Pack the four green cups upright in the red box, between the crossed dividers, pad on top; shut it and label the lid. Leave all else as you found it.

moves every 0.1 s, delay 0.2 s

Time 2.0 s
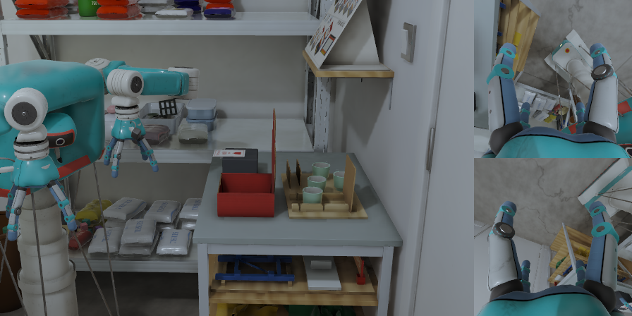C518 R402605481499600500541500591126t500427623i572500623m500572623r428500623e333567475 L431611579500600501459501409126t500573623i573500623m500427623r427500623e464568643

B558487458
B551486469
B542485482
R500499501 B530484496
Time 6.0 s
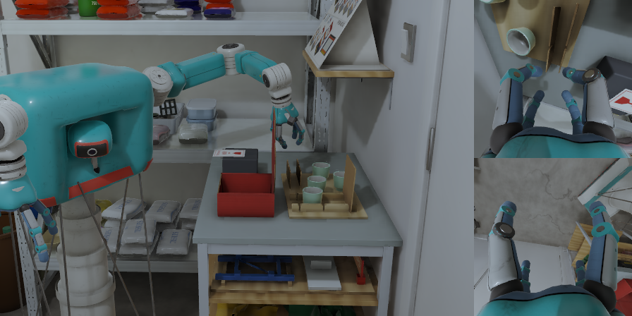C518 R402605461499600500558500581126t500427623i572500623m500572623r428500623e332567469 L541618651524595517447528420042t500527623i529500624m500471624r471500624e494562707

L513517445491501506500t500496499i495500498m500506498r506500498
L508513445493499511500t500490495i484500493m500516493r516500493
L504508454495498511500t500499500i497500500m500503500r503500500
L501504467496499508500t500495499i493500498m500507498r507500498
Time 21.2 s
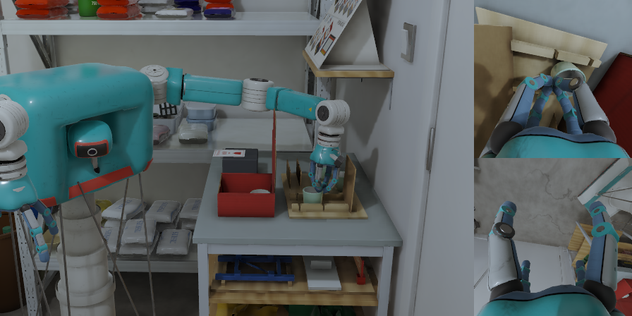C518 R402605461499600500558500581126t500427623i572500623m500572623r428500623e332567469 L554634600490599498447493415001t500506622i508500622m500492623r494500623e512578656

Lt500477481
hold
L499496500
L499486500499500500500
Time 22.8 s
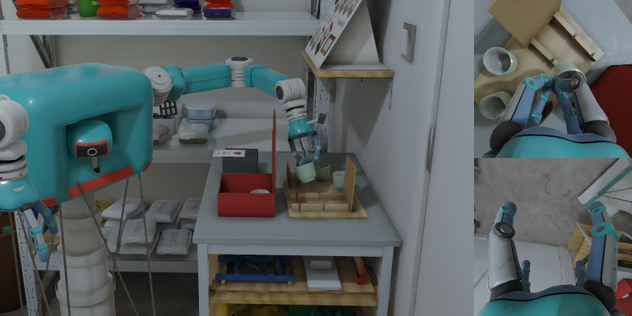C518 R402605461499600500558500581126t500427623i572500623m500572623r428500623e333567469 L546619626528591470490471405000t500506621i508500622m500492623r494500623e495565705

L480480542525519502500
L477484537523522507500
L475489533521523511500
L473493528518523514500
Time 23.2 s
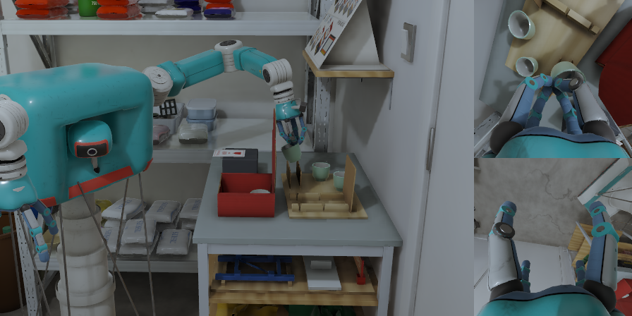C518 R402605461499600500558500581126t500427623i572500623m500572623r428500623e333567469 L538611645523597495464504407000t500506621i508500622m500492623r494500623e489555710

L471496523516524516500
L470497516513525517500
L469499507509526517500
L468500495505528516500
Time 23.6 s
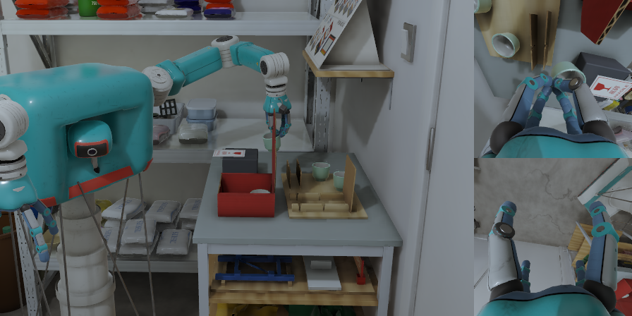C518 R402605461499600500558500581126t500427623i572500623m500572623r428500623e332567469 L525609655503599514432512428000t500506621i508500622m500492623r494500623e488553711

L467500483501529514500
L468501467497529511500e518513483
L470503455494527507500e524518474
L474505448493524504500e527521468
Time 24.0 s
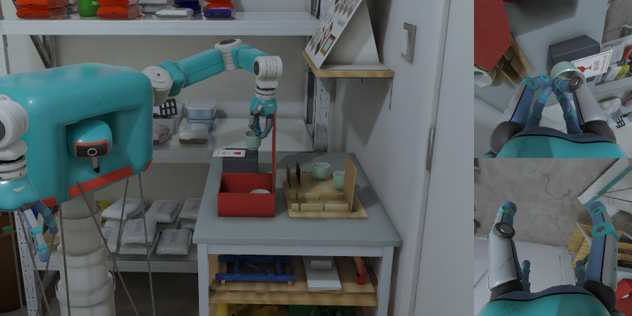C518 R402605461499600500558500581126t500427623i572500623m500572623r428500623e332567469 L511609648490598518407497463000t500506621i508500622m500492623r494500623e493557707

L479506445493520502500
L483508443493516501500
L487509444494514500500
L490507454495510499500
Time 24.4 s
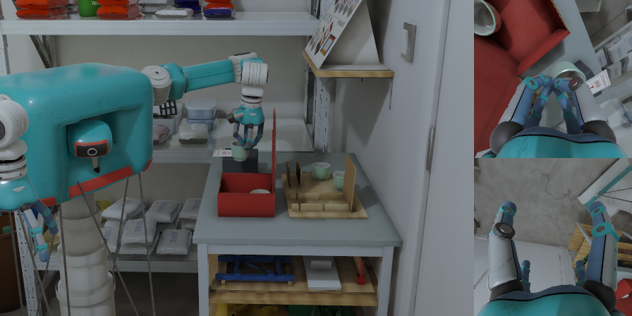C518 R402605461499600500558500581126t500427623i572500623m500572623r428500623e332567469 L502612627490599512401491492000t500506621i508500622m500492623r494500623e502564696

L493505467497507498500
L496502483
hold
L500498500499500500500
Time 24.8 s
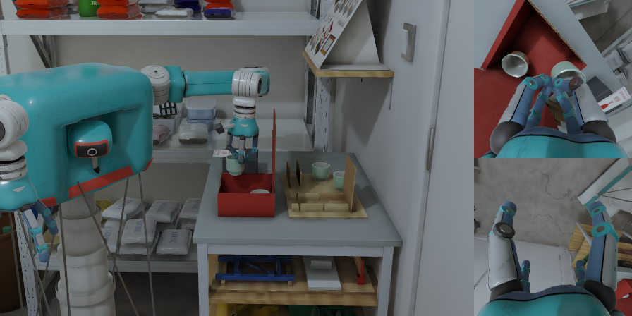C518 R402605461499600500558500581126t500427623i572500623m500572623r428500623e332567469 L499616609493599508400493506000t500506621i508500622m500492623r494500623e510573676

L500498501
L499500501
L498508501
L498517501
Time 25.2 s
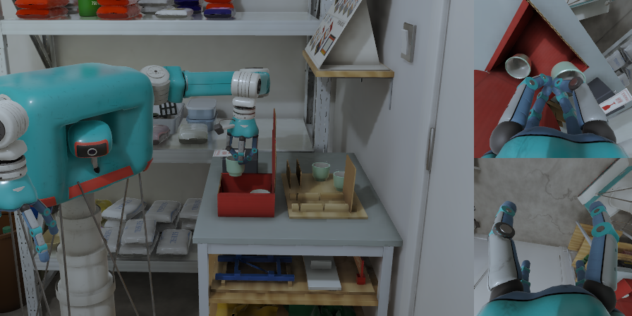C518 R402605461499600500558500581126t500427623i572500623m500572623r428500623e332567469 L499616609493600507400493507000t500506621i508500622m500492623r494500623e510573677

L498524501
L499528500
L499526500
L500521501
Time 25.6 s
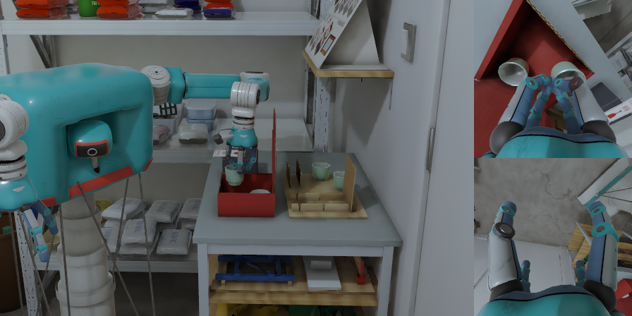C518 R402605461499600500558500581126t500427623i572500623m500572623r428500623e332567469 L498626609493600507400493507000t500506621i508500622m500492623r494500623e509578677

L500516501
L499512500t500478482i467500469m500536467r534500467
L499505500t500483488i473500478m500529477r527500477
Lt500496497i490500493m500511493r509500493
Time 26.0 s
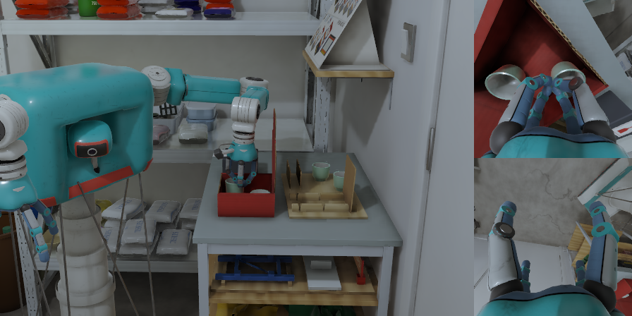C518 R402605461499600500558500581126t500427623i572500623m500572623r428500623e332567469 L498634609493600507400493507000t500506621i508500622m500492623r494500623e509582678

Lt500508501i505500500m500495500r493500500
L499498501t500509502i507500501m500493500r491500501
Lt500509502i507500501m500493500r490500501
Lt500507501i506500501m500494500r492500501
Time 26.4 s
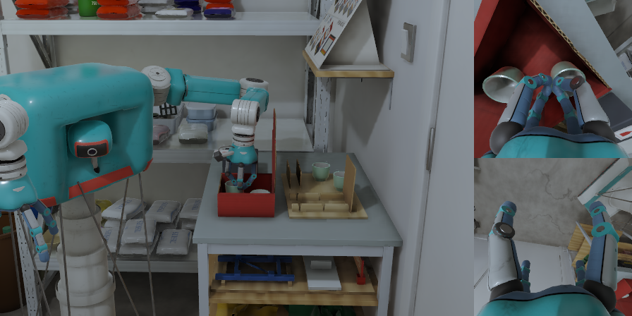C518 R402605461499600500558500581126t500427623i572500623m500572623r428500623e332567469 L498634609493600507400493507009t500511622i511500622m500489623r490500622e509582678

Lt500502500i502500500m500498500r497500500
Lt500502500i503500500m500497500r497500500
L499499501r499500500
L498499502
L498498502
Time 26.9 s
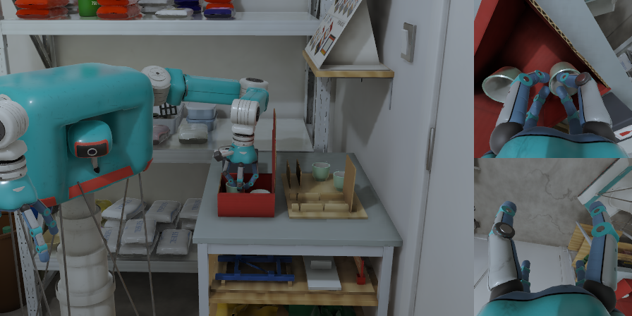C518 R402605461499600500558500581126t500427623i572500623m500572623r428500623e332567469 L498634609493600507400493507020t500517623i516500623m500483623r483500623e509582678

hold
L499498501
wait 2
L499490501
L499481503m500501500
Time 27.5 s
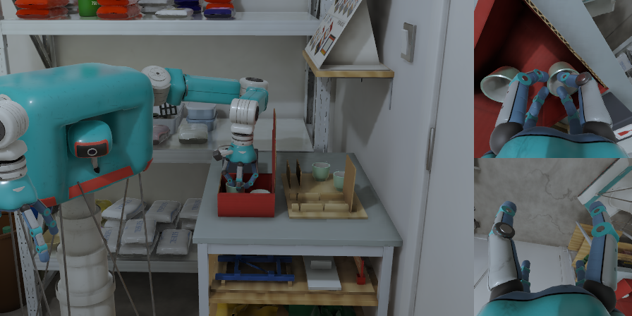C518 R402605461499600500558500581126t500427623i572500623m500572623r428500623e332567469 L498634610493600507400493507023t500518623i518500623m500482623r483500623e508582678

L500476515502498501500
L501475530503497502500m500500501r499500500
L502479544505497501500
L504483552506497500500
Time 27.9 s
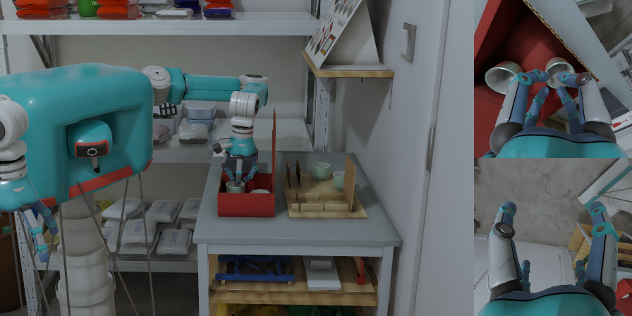C518 R402605461499600500558500581126t500427623i572500623m500572623r428500623e332567469 L498628612493599508400492505022t500518623i518500623m500482623r483500623e508578680

L509485555507500498500
L515485554508504496500t500501500m500500499
L525486549508509493500
L534486543509513491500
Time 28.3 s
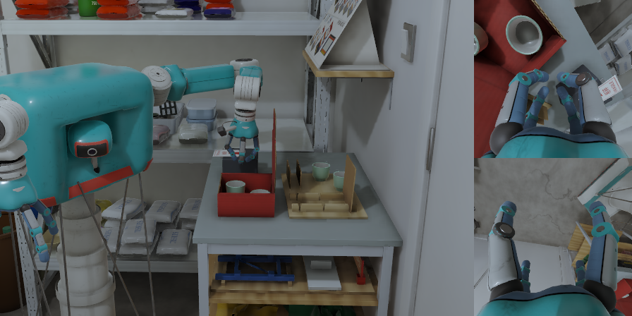C518 R402605461499600500558500581126t500427623i572500623m500572623r428500623e332567469 L501619636494598517400493503023t500518623i518500623m500482624r482500623e498564701

L542488535510517489500
L548491527510520488500i501500500m500499500r499500500
L552494520511520489500
L554496515513518489500
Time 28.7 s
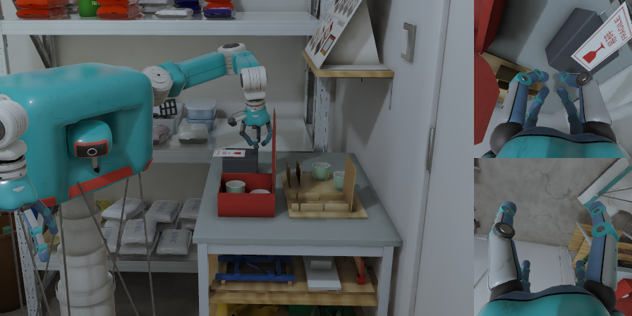C518 R402605461499600500558500581126t500427623i572500623m500572623r428500623e332567469 L517614654512595530403505523024t500519623i518500623m500482623r482500623e492557709

L556500511513515490500e510509490
L557503507513512490500t500501500i501500500m500499500
L557506504511506489500
L555510502509498488500
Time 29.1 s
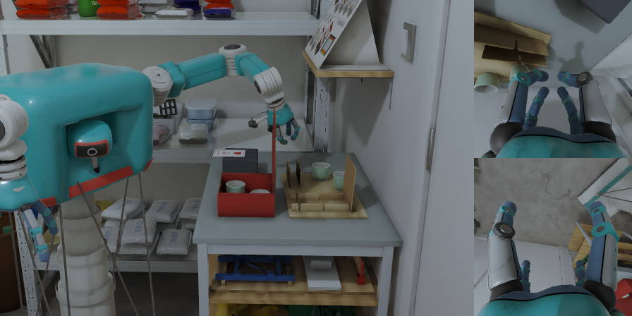C518 R402605461499600500558500581126t500427623i572500623m500572623r428500623e332567469 L538614660531587539412511546024t500519623i519500623m500481623r481500623e494560706

L550513498503488487500
L543515493496479487500r499500500
L530513492490475490500
L518511491485474494500
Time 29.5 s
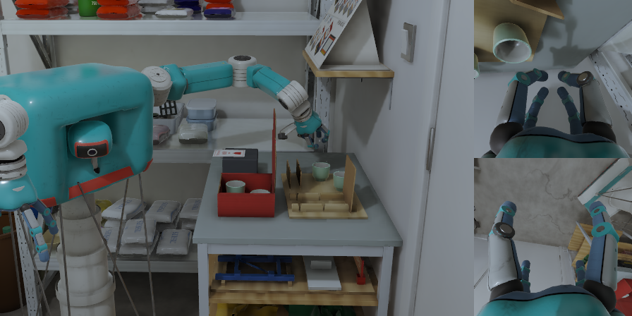C518 R402605461499600500558500581126t500427623i572500623m500572623r428500623e332567469 L562618662543575551413519545026t500520623i520500623m500480623r481500623e501569697

L509508492482474498500
L504507492482474501500t500501500i501500500m500499500
L501505493481475503500
L499503493480476505500
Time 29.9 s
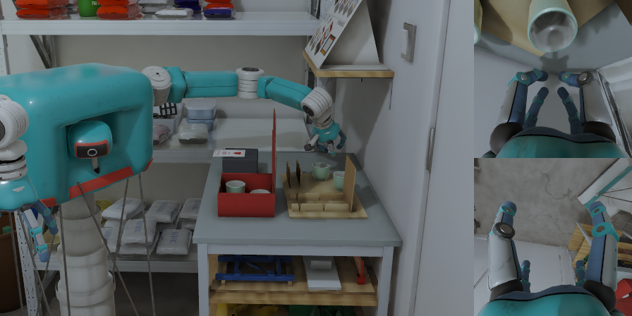C518 R402605461499600500558500581126t500427623i572500623m500572623r428500623e332567469 L571623659530581551406532505026t500520623i520500623m500480623r480500623e506575686

L498501494480477507500
L497500494480478508500
L496500494479479508500
L495500496480481507500
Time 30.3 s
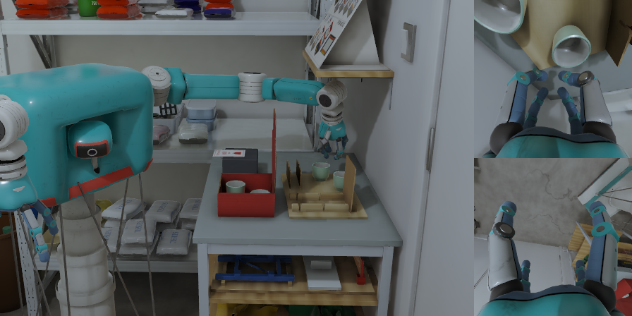C518 R402605461499600500558500581126t500427623i572500623m500572623r428500623e332567469 L570626655505595529411518458028t500521623i520500623m500479623r480500623e508578681

L496500497485485506500
L497499498490489505500
L498499498494495502500
L499499500498499500500
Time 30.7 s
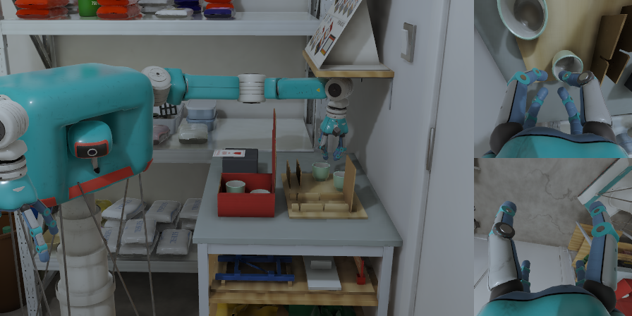C518 R402605461499600500558500581126t500427623i572500623m500572623r428500623e332567469 L568626652491600504425496434028t500521623i520500623m500479623r480500623e508579681

L499498501500500500500
hold
L500500500
L499506499
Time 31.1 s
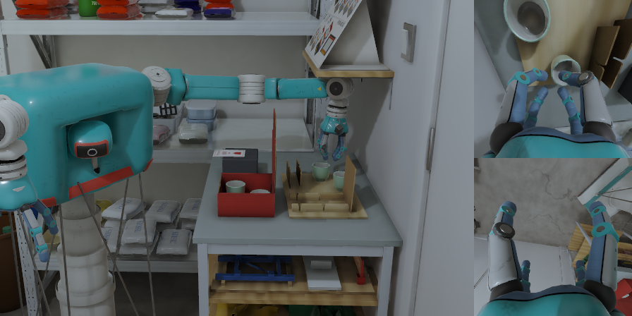C518 R402605461499600500558500581126t500427623i572500623m500572623r428500623e332567469 L568626652490599500427493432028t500521623i520500623m500479623r480500623e508579682

L497513498
L497516499
L499514500
L500508500
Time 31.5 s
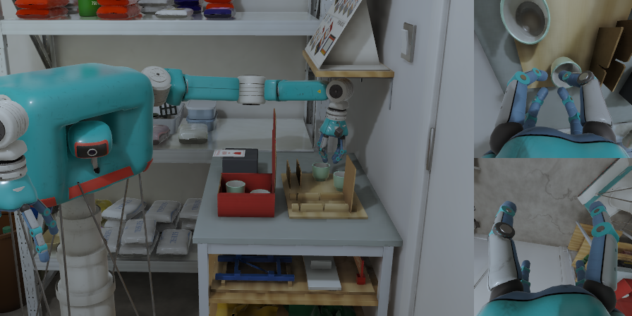C518 R402605461499600500558500581126t500427623i572500623m500572623r428500623e332567469 L568631651490599501427493432028t500521623i520500623m500479623r480500623e507581682

hold
hold
Lt500495500i496500500m500504500r504500500
Lt500494500i495500500r505500500
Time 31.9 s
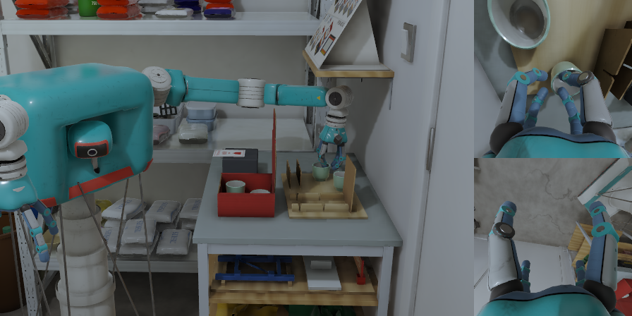C518 R402605461499600500558500581126t500427623i572500623m500572623r428500623e332567469 L568634651490599500427493432028t500521623i520500623m500479623r480500623e507582682

Lm500505500r505500500
Lt500494500i495500500m500505500r505500500
Lt500494500i495500500m500505500r505500500
Lt500494500i495500500m500505500r505500500
Lt500494500i494500500m500505500r506500500
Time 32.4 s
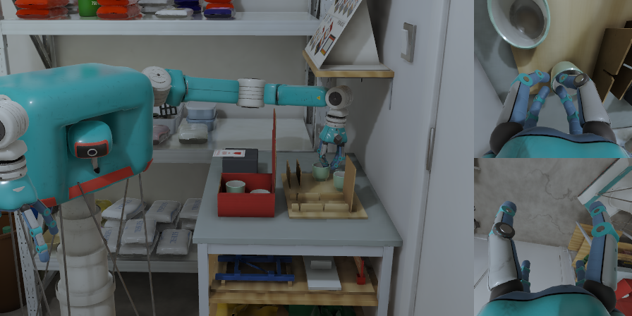C518 R402605461499600500558500581126t500427623i572500623m500572623r428500623e332567469 L568634651490599500427493432017t500514623i516500623m500484623r485500623e507582682

Lt500494500i494500500m500505500r506500500
Lt500497500i496500500m500505500r506500500
Lt500500499i500500499m500501499r507500499
Lt500492495i490500494m500509495r510500494
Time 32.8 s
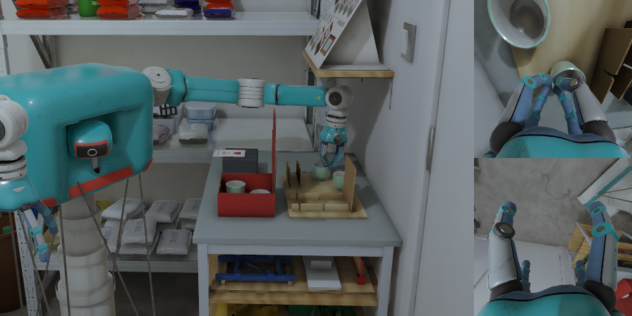C518 R402605461499600500558500581126t500427623i572500623m500572623r428500623e332567469 L568634651490599500427493432006t500508624i511500624m500489624r490500624e507582682

Lt500481488i475500483m500524484r523500483
Lt500473480i464500470m500534471r533500469
Lt500472477i463500466m500536467r535500466
Lt500473478i464500468m500535468r534500467
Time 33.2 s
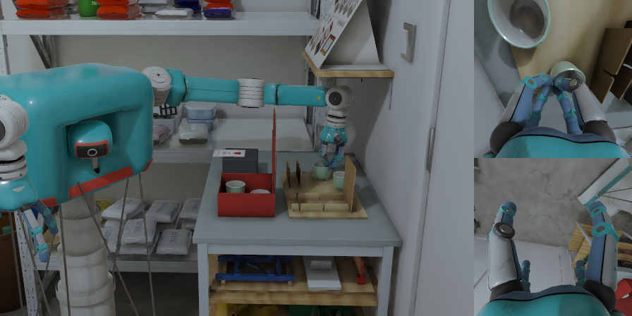C518 R402605461499600500558500581126t500427623i572500623m500572623r428500623e332567469 L568634651490599500427493432003t500507623i509500623m500490623r493500623e507582682

Lr533500468
Li465500468
hold
hold
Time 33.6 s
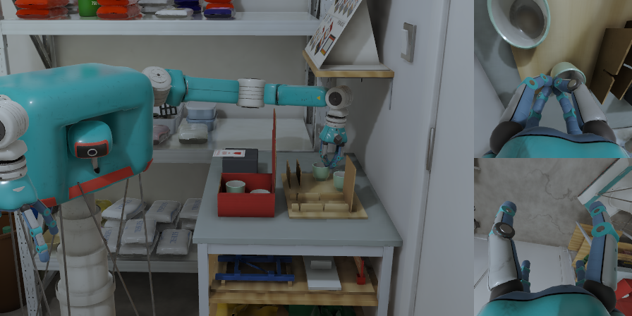C518 R402605461499600500558500581126t500427623i572500623m500572623r428500623e332567469 L568634651490599500427493432001t500506623i508500623m500491622r494500622e507582682

L498493500502504497500
L497488500505509494500
L496488500508516490500
L495492500511521487500
L491493500512524485500
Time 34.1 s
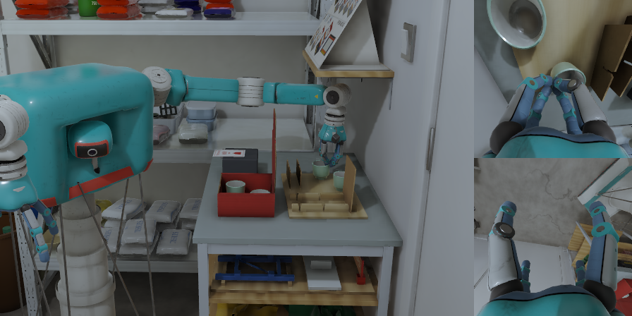C518 R402605461499600500558500581126t500427623i572500623m500572623r428500623e332567469 L567631651496600506421501439001t500506623i508500623m500491622r494500622e506580686

L487491499510525484500e488495527
L478483499506521483500
L468474499501514483500
L462464499494499488500
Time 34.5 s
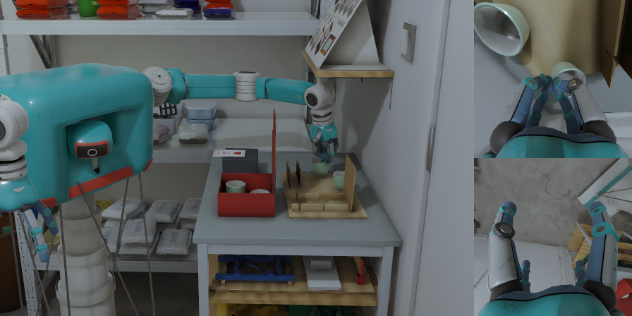C518 R402605461499600500558500581126t500427623i572500623m500572623r428500623e333567469 L564628651523596518408528472001t500506623i508500623m500491622r494500622e501577697

L461458500487484495500
L463458501484476501500
L463461501485473506500
L458463499488474511500
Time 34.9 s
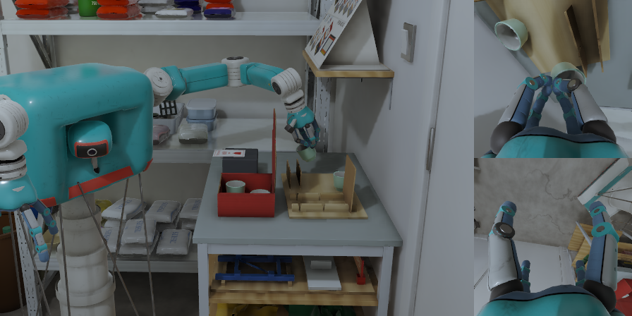C518 R402605461499600500558500581126t500427623i572500623m500572623r428500623e333567469 L549613651537592511416538461001t500506623i508500623m500491622r494500622e492564709

L454467496490477516500
L450475488493486518500
L449484479495496518500
L453495469496504514500
